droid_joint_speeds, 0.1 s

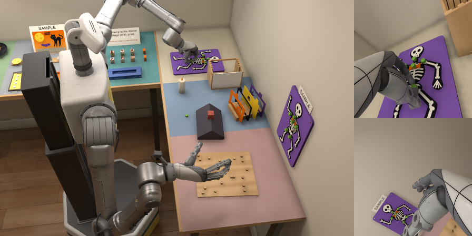R joints -9 26 54 144 -122 60 -93, 434 -403 295, 84 54 3, 54 -84 0, 104, tips 9 -10 133, 25 112 135, 7 113 135, -11 113 131. L joints 79 85 -97 109 -132 49 -97, 599 412 26, 7 2 -100, -95 -32 -7, 1, tips 18 -38 122, 19 -64 124, 7 -47 72, -11 -45 64. Torso joints 633. Base. Camera 148 -1020 1233, 16 64 -75, 97 -25 0

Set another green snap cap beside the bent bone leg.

[0.00, 0.00, 0.00, 0.00, 0.00, 0.00, 0.00, 0.00, 0.000, 0.000, 0.000, 0.000, 0.000, 0.000, 0.000, 0.000, 0.000, 0.000, 0.000, 0.000, -0.01, -0.01, 0.00, -0.02, 0.00, -0.01, 0.00, 1.00, 0.000, 0.000, 0.000, 0.000, 0.000, 0.000, 0.000, 0.000, 0.000, 0.000, 0.000, 0.000, 0.000, 0.000, 0.000, 0.00]
